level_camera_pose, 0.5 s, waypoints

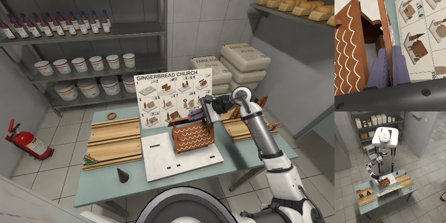R 109 466 400, -70 69 16, -23 -44 87, 8. Base. Head 19 47. Camera 638, 0 73 68, 100 0 0
R527617350430569516477456587008 B500500500 E500500

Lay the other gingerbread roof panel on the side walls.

R528617348430569517478456587008
